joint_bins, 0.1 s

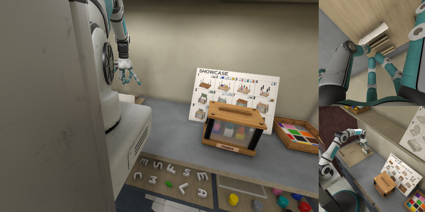R joints -20 57 62 0 61 20, 710 240 170, 0 0 -100, 100 1 0, 14, tips 0 -17 145, 110 -36 132, 8 11 145, -8 12 145, -113 -37 129. Torso joints 824. Base. Camera -133 -192 486, 86 20 -46, 25 -97 6

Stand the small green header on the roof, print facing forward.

128 128 128 128 128 128 20 128 123 132 130 127 125 133 134 132 123 134 132 125 127 124 128 128 128 128
